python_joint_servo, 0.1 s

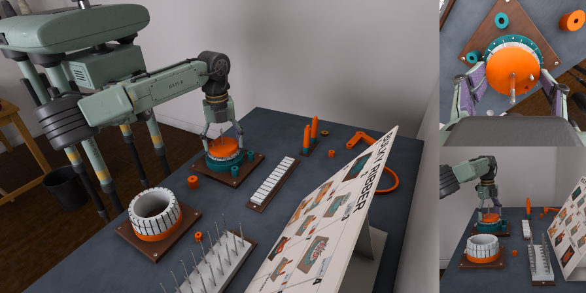R joints 58 108 -72 131 115 -91 121, 549 72 77, 0 0 -100, -71 -71 0, 91. Torso joints 579. Base. Camera 983 -438 516, -55 62 -55, 79 60 -11
arm.servo_j([1.012, 1.885, -1.250, 2.293, 2.013, -1.595, 2.121])
arm.gripper.move(0.091)
torso.move(0.579)
base.move(0.000, 0.000, 0.000)

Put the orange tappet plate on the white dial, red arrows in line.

arm.servo_j([1.012, 1.884, -1.252, 2.295, 2.011, -1.593, 2.121])
arm.gripper.move(0.103)
